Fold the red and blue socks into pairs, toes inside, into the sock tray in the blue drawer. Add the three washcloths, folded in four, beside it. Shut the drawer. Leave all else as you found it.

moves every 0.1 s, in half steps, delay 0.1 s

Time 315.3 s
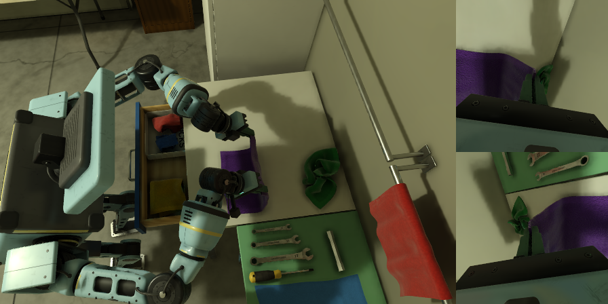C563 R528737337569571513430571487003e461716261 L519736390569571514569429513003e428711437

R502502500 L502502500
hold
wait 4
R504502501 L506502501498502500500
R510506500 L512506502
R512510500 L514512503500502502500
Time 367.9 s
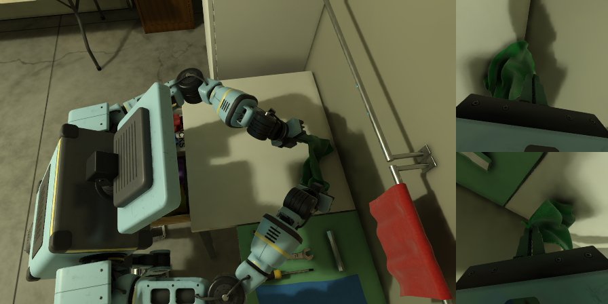C563 R578745338555574539421532551004e498721260 L567729381581558510558419507003e465714424

R482462499492488490500 L483472505500498502500
R482460499492488488500 L483472505
R482464499494488489500 L483474505500498502500
R480462498494486491500 L483474505
R480464496492488490500 L481472503500500502500
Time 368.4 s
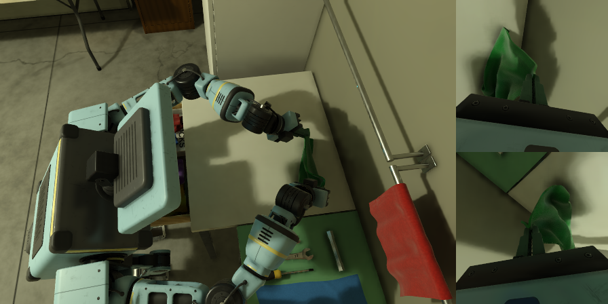C563 R573735338558571540419544540004e498716255 L562722383580559511559419508003e463710426

R480464498492488490500 L481472503500500502500e491480506
R480464498492488490500 L481474503500498502500e488478508
R480464498494488489500 L479476502
R478466498494486489500 L479476502500498502500
R478466498492486490500 L479476502
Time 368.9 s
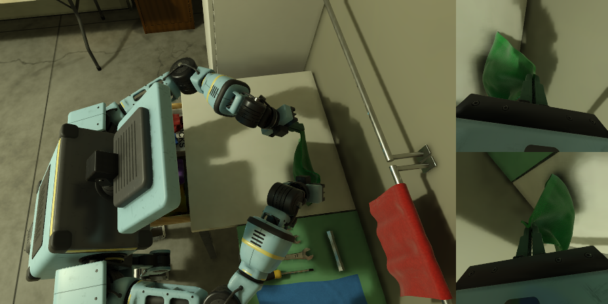C563 R567725337560568542420554527004e497711251 L557714383579560511559420508003e461706428

R478466496492488490500 L480476500500500502500
R478466496494488489500 L479476502
R478464496494488489500 L480476500500498502500
R476466496494490491500e493480484 L478476500
R476468496493492493500e494476491 L478476500500498502500
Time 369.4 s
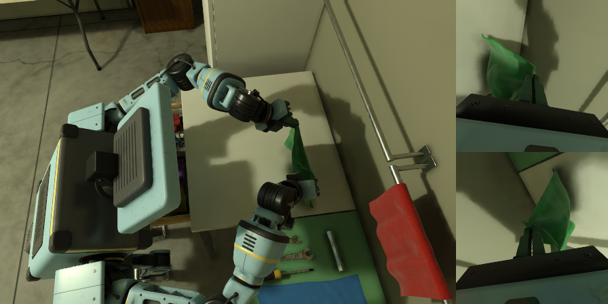C563 R561716336562565545423563514004e496707247 L551708383578561512561421509003e459702430

R476468498493492493500e492478488 L477478502
R474468497495490493500 L478480500498498502500
R474468495495490493500 L476478500
R475470493495492493500 L474478499500498502500
R472468495495492493500 L474478499
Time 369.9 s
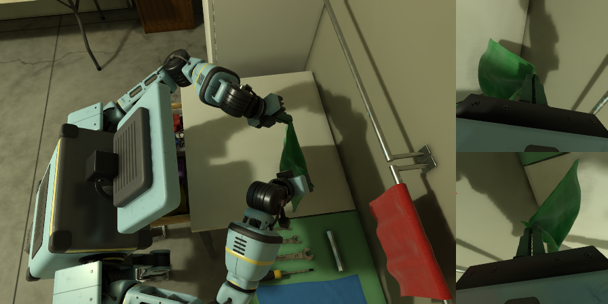C563 R555707335562563546427568505004e494702244 L545702383577562512561422510003e457699431

R472468495495492493500 L474478497
R473470493495492493500 L474478497500498502500
R471470493495492493500 L472480499
R471470493495492493500 L470482497500498502500
R470472495495492495500 L470480499
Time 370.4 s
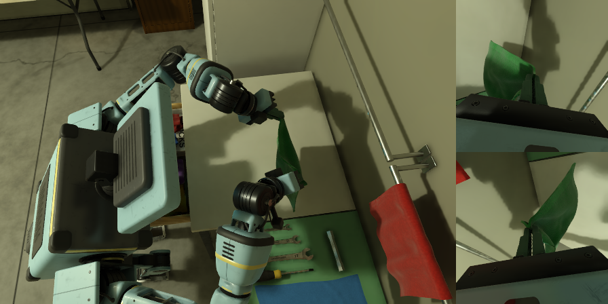C563 R547699333563561548432573496004e492699241 L537696383576563513562423511003e455696432

R470472495493492495500 L470480499500498502500
R470472495495492493500 L472482497
R477478494497494493500 L478486496
R485486495497496495500 L484490497
R492494499
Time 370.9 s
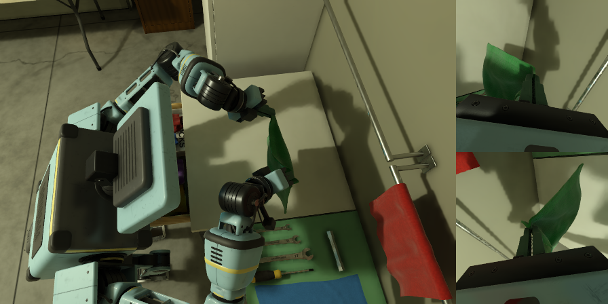C563 R540692332563560550436576489004e490695238 L530692382576564514563423511003e453693433

L498500502
R500500500
hold
hold
hold
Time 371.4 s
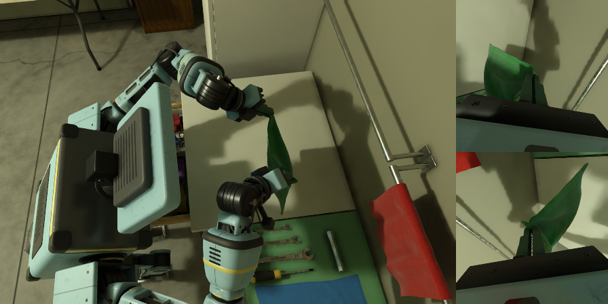C563 R539692332563560549437577488004e490695238 L530692382576564514563423511003e453692433

hold
hold
hold
hold
B496502500
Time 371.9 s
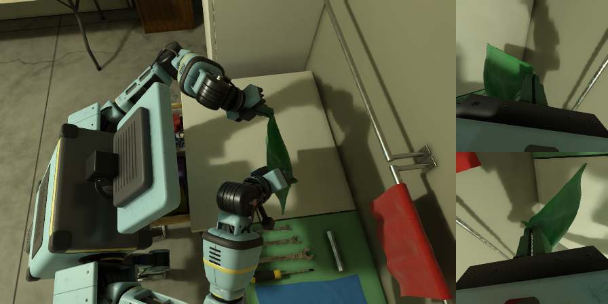C563 R539692332563560549437577488004e490695238 L530692382576564514563423511003e453692433

B487508500
B474516500
B461523500
B453528500
B451529500
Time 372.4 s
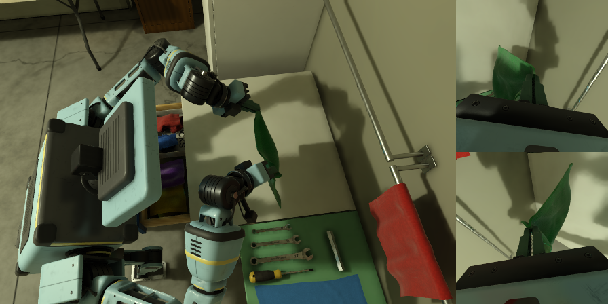C563 R526692337563560550437576488004e479695242 L516692387576564514563423511003e442692437

B453528500
B461523500
B472517500
B485509500
L507504497500498502500
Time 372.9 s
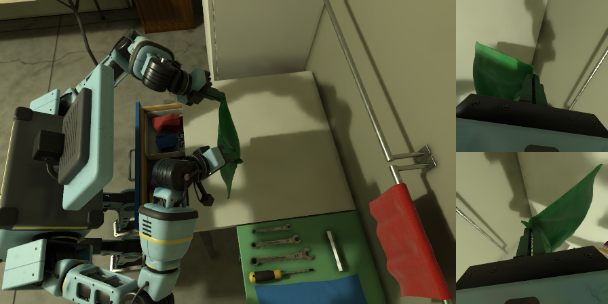C563 R502691346563560549437577488004e454695251 L492691396576564514563423511003e417692446

hold
hold
hold
hold
L500498500
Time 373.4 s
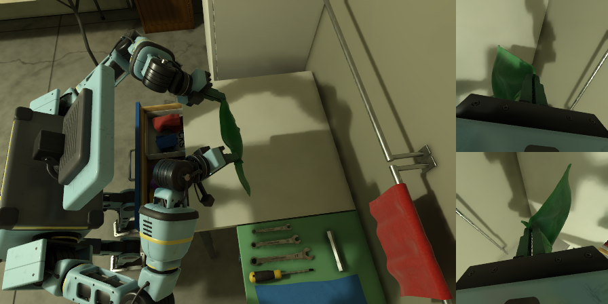C563 R503692345563560549437577488004e453695251 L493692396575564514563423512003e417692446

hold
hold
hold
R496502497 L496502499
R493506493498502502500 L492506497500500502500
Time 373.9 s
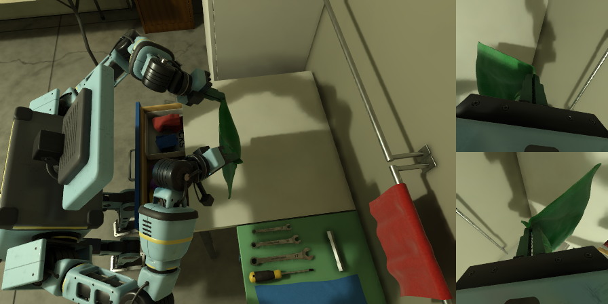C563 R503692345563560549437577488004e453695251 L493691396575564514563423512003e416692446

R490508486496504501500 L489508494
R487510483496504501500 L485510493499500504500
R485512481496504501500 L483512493
R485512483496506501500 L483512493497500504500
R487510483493506503500 L483512493
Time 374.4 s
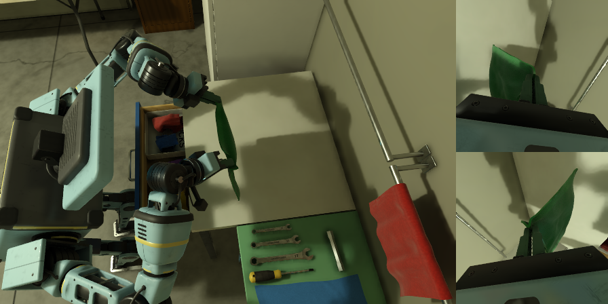C563 R499694341564562545435575488004e452695249 L490694394574566514565425512003e416693447

R487510483493504503500 L483512495499500504500
R485512483496504501500 L483512493
R485512483496504501500 L485510493499500504500
R488508486496504501500 L489508494
R492506490 L491506496
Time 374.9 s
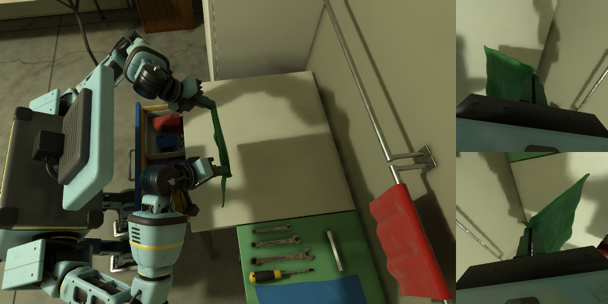C563 R496697337565565540434574488004e451694246 L486697392572568513567426512003e416694448

R497502495498502502500
hold
R500500500
hold
hold
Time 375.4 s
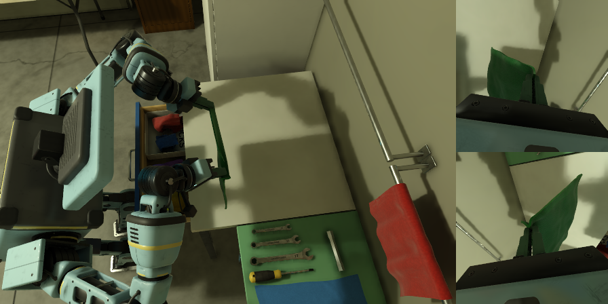C563 R495698336565566538433573487004e451694246 L484698392572568513567427512003e416694448

hold
hold
hold
hold
hold
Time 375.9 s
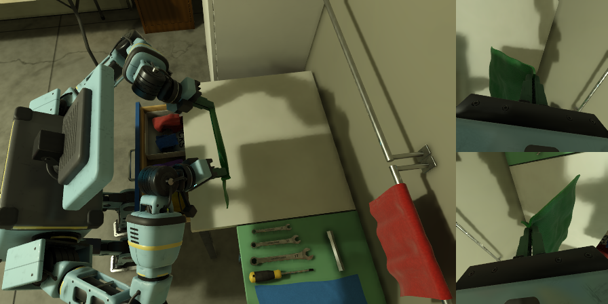C563 R495698336565566538433573487004e451694246 L484698392572568513567427512003e416694448

hold
hold
hold
hold
hold
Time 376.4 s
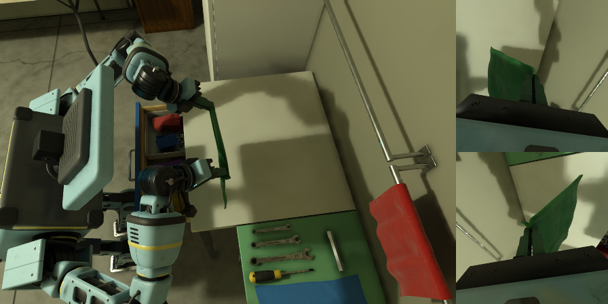C563 R495698336565566538433573487004e451694246 L484698392572568513567427512003e416694448

hold
hold
hold
hold
hold
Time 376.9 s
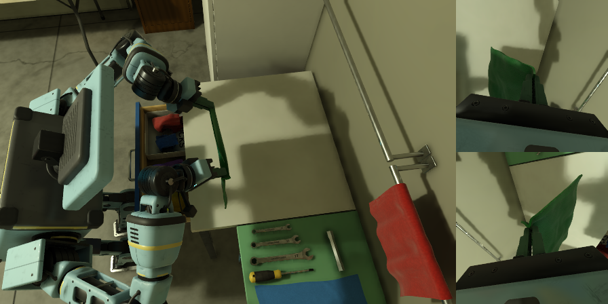C563 R495698336565566538433573487004e451694246 L484698392572568513567427512003e416694448

hold
hold
hold
hold
hold
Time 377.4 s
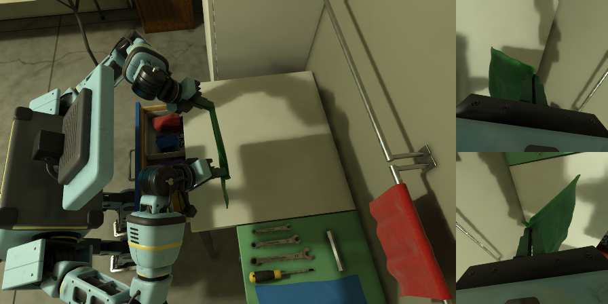C563 R495698336565566538433573487004e451694246 L484698392572568513567427512003e416694448

R496508499 L498510500
R494518499 L494518499500498502500
R492528499500500502500 L492526499
R492532499 L491530496499500504500
R494534499500500502500 L492532497
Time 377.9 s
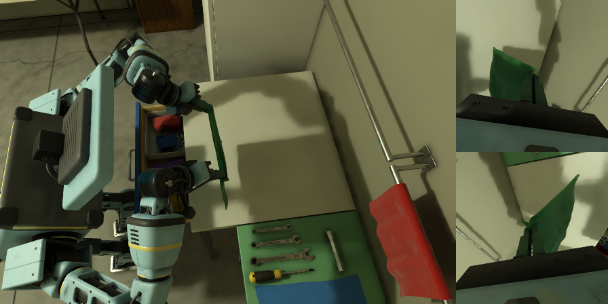C563 R494701336564566538433573487004e451696245 L483701391572569513567427513003e416695448

R496532501499500504500e501512492 L496530497499500504500
R496530501e501510494 L498530500
R498528500500500502500e501510494 L498526500
R500524500e501510494 L500522500500500502500
R504520501500500502500e501508494 L502520500
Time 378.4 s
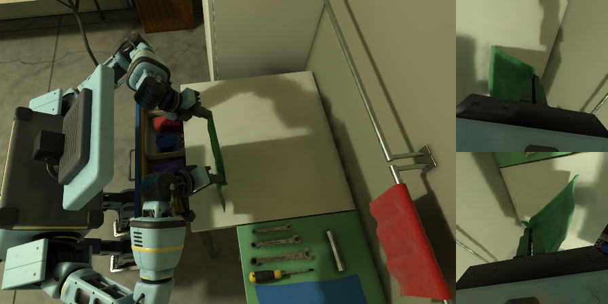C563 R492710336563568538431571487004e452699243 L482709391570570513569429513003e417699450

R508518501 L508520501
R512516502 L512516502
R516514503 L516514503
R518514503 L518514503
R520512504 L520514504
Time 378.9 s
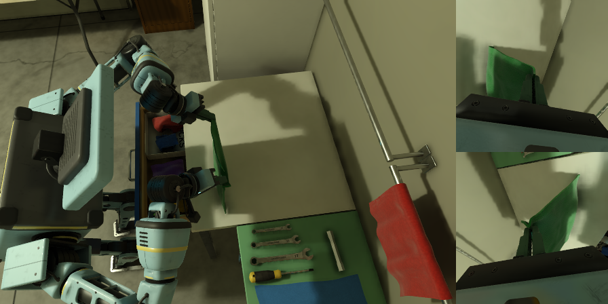C563 R495715337562568538430571487004e452701243 L485714391570571513570429513003e417702450

R522512504 L522512504
R524512504 L524510504e503500496
R526514505 L526512505
R526516505 L526514505
R526518505 L526520505
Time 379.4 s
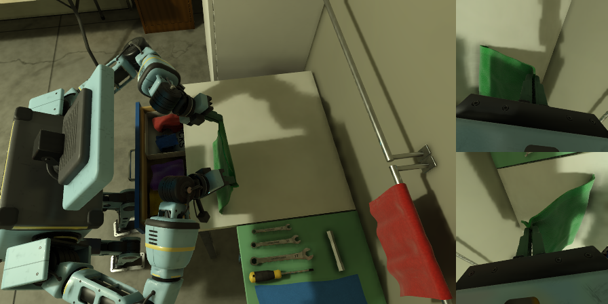C563 R502718338562568538430571487004e454704245 L492717393569571513570429513003e418703450

R526522505 L526524505
R526526505 L526526505
R526528505 L526528505
R526530505 L526530505
R528530505 L526530505
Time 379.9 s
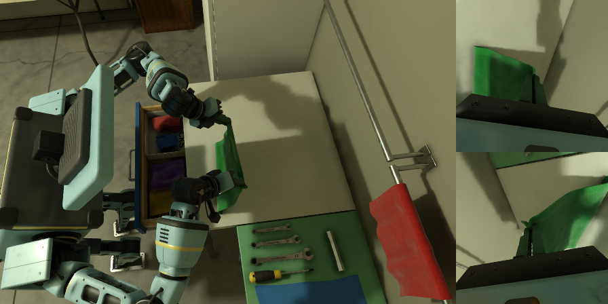C563 R509725339562568538430571487004e455708246 L498724394569571513570429513003e420707449

R526530505 L526530505
R526530505e503510505 L525530507
R525528507 L525530507
R526528505 L526528505
R524530504 L526530505
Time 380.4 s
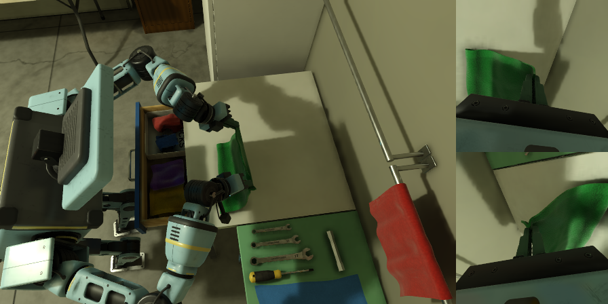C563 R516733341562568538430571487004e457712248 L505732395569571513570429513003e422712448

R526528505 L526528505
R526528505 L524528504
R526528505 L524528504
R524526504 L524528504
R518522503 L518524503
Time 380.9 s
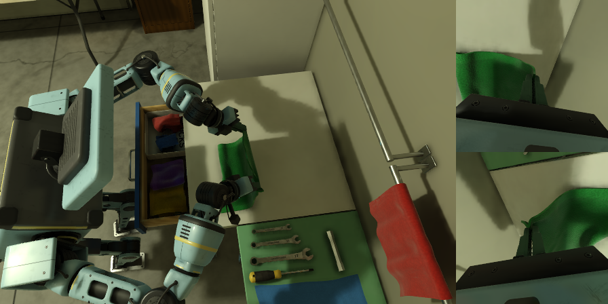C563 R522740342562568538430571487004e458716251 L512739396570571513569429513003e424716446

R512516502 L512516502
R506508501 L506506501
hold
hold
hold
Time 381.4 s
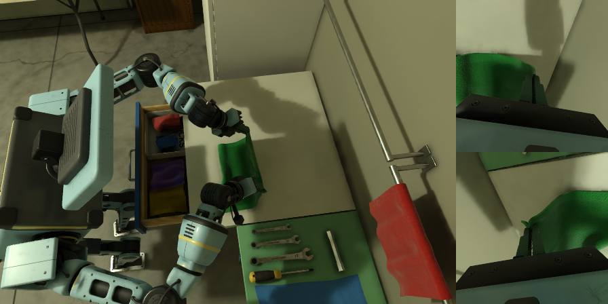C563 R525743342562568538430571487004e459718252 L515743397570571513569429513003e425718445

L500500500
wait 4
R494490499 L496490497500500502500
R486478497500500502500 L489478496499500504500e498478500
R478464496499500504500 L478464496499500506500
R471456493499500506500e494468491 L470456497499498508500
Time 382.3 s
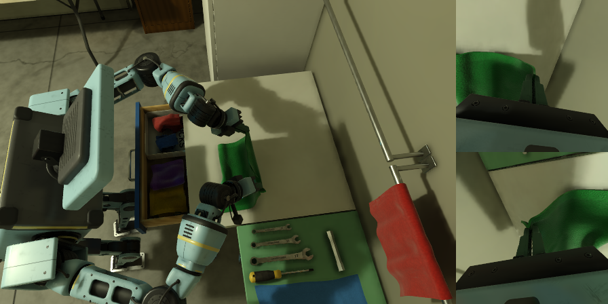C563 R524742342562568538430571487004e458717252 L514741397569571513570430513003e424716445

R469452494499500508500 L469452494499500508500
R467454492499500508500 L467454492499500508500
R465458494499500508500 L465458494499500508500
R463462491499500506500 L463460493499500506500
R463462493499500506500 L463462493499500506500
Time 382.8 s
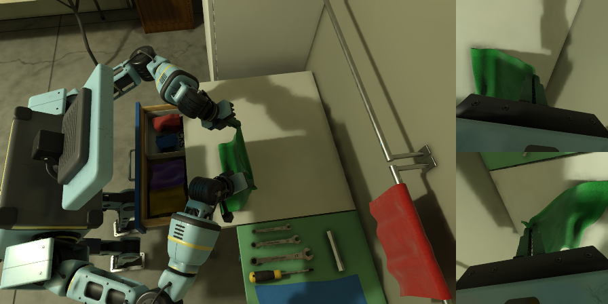C563 R515729340558573537426566487004e457710250 L505729395564576512574435514003e423709446

R461466493499500508500 L463464493499498508500
R459468492496500509500 L459468492498500510500
R457470492496500509500 L457470492498500512500
R455470492498500512500 L454470494497500514500
R451470489497500514500e491472496 L451470491497500514500
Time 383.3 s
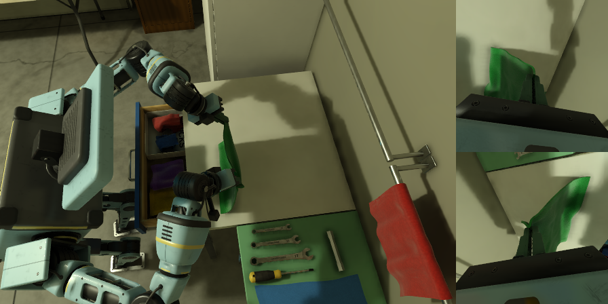C563 R504720338552577536421560485004e455704249 L494719393559580511579440515003e421703446

R447472488497500516500 L447472488497500516500e492474497
R445474490497500516500 L447472490497500516500e490474500
R447476490497500516500 L445476490497500516500e486464499
R447480488497500516500 L447482490497498516500e484464501
R447488488497500516500 L447488492497498516500e486472501
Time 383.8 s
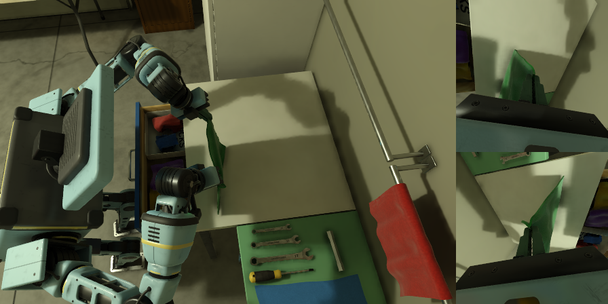C563 R490713336542584534414549484004e453698248 L480712390548588508586452516003e419696446

R449494491497500514500 L449494491497500514500
R451498491498500512500 L451498491498500512500
R449500491498500510500 L451500491498500510500
R449502491499500508500 L447502490499500508500
R447502490497500508500 L447502490501500508500
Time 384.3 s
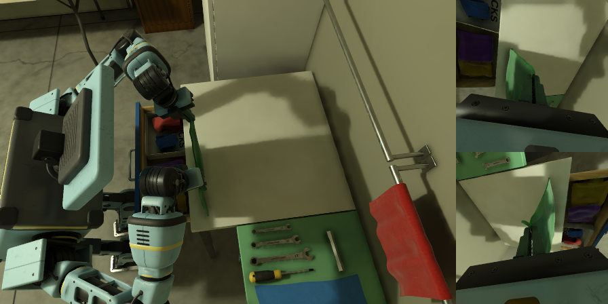C563 R476711333532589533409538483004e451696246 L466710387538592507591462517003e416692447

R449502491497500508500 L449502491498500510500e484482507
R453504491499500508500 L453502491498500510500e475474512
R457504490499500508500 L456502494499500508500e483480505
R463504491499500508500 L463504493499500508500e491492504
R472504495499500508500 L472504495499500508500
